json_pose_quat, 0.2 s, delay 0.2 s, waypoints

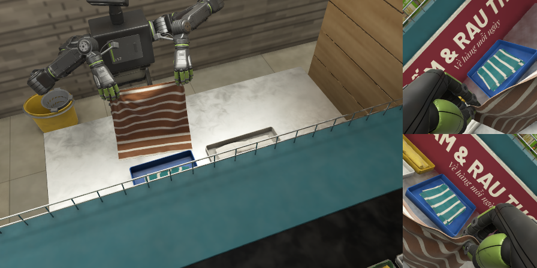R 480 -116 1164, 11 3 -99, 97 22 12, 0, tips 16 49 121, 25 55 125, 4 54 125, -13 50 122, -28 52 109. L 501 168 1171, 11 -4 -99, -94 31 -12, 0, tips 16 -52 120, 24 -56 126, 3 -49 123, -12 -48 122, -28 -50 110. Base. Camera 1592 -105 2164, -61 20 -77, 34 94 -2
{"right": {"position": [0.480, -0.116, 1.164], "rotation": [0.035, 0.624, 0.779, 0.047], "gripper": 0.000, "thumb": [0.016, 0.049, 0.121], "index": [0.025, 0.055, 0.125], "middle": [0.004, 0.054, 0.125], "ring": [-0.013, 0.050, 0.122], "little": [-0.028, 0.052, 0.109]}, "left": {"position": [0.501, 0.168, 1.171], "rotation": [0.033, -0.586, 0.808, -0.051], "gripper": 0.000, "thumb": [0.016, -0.052, 0.120], "index": [0.024, -0.056, 0.126], "middle": [0.003, -0.049, 0.123], "ring": [-0.012, -0.048, 0.122], "little": [-0.028, -0.050, 0.110]}, "base": [0.000, 0.000, 0.000]}

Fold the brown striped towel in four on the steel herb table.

{"right": {"position": [0.463, -0.111, 1.148], "rotation": [0.027, 0.634, 0.772, 0.037], "thumb": [0.019, 0.072, 0.107], "index": [0.020, 0.037, 0.117], "middle": [0.004, 0.046, 0.121]}, "left": {"position": [0.493, 0.171, 1.155], "rotation": [0.025, -0.576, 0.816, -0.037], "thumb": [0.019, -0.072, 0.108], "index": [0.019, -0.036, 0.117], "middle": [0.004, -0.045, 0.121], "ring": [-0.012, -0.049, 0.122], "little": [-0.028, -0.051, 0.110]}}
